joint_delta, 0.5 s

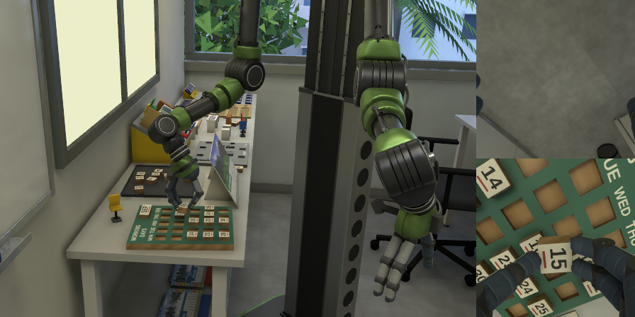R joints 1 -4 77 34 -94 58, 383 -163 88, 1 -1 -100, 46 -89 1, 25, tips 0 -21 145, 12 21 146, -12 21 147. L joints 41 32 53 -28 -115 -46, 442 594 234, 0 0 -100, -100 0 0, 126, tips 0 75 145, 12 -74 147, -12 -74 147. Torso joints 840. Base. Camera 1198 956 720, -64 -69 -33, -74 67 3

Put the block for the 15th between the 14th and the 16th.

R393576369454485380485t500510497i500493498m500492498 L500498504500499499500 B500500500
